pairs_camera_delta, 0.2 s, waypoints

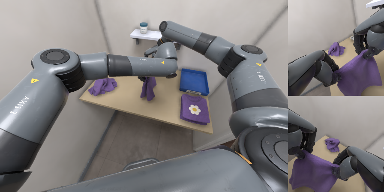R 37 -206 663, -5 75 66, -96 -21 17, 1, tips 18 41 122, 25 59 125, 6 58 125, -13 51 121. L 9 -118 597, 6 46 88, 96 22 -18, 2, tips 17 -32 123, 24 -51 125, 6 -50 124, -13 -47 121. Base. Head -12 52. Camera 632, 0 -62 -79

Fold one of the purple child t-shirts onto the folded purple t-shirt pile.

R: position x=+0 y=-9 z=-12 rotation rx=-0.1 ry=+0.0 rz=+0.0 grip=-1 thumb thumb_x=+1 thumb_y=+13 thumb_z=-5 index index_x=-1 index_y=-13 index_z=-5 middle middle_x=+0 middle_y=-7 middle_z=-3 ring ring_x=+0 ring_y=+1 ring_z=+0 | L: position x=+0 y=-8 z=-12 rotation rx=-0.1 ry=+0.0 rz=+0.0 grip=-2 thumb thumb_x=+6 thumb_y=-41 thumb_z=-20 index index_x=-2 index_y=+27 index_z=-15 middle middle_x=+0 middle_y=+12 middle_z=-6 ring ring_x=+0 ring_y=+0 ring_z=+0 | base forward=+0 left=+0 turn_left=+0.0 | head pan=-0.2 tilt=+0.0
